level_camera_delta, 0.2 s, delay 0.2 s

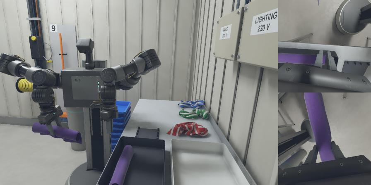R -431 430 856, 7 97 25, -28 26 -92, 44. L -148 431 855, 0 100 0, 29 0 96, 13. Base. Camera 558, 0 25 97, 100 -1 0

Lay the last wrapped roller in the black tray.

R500499500500500500494 L500500500500500500500 B500500518
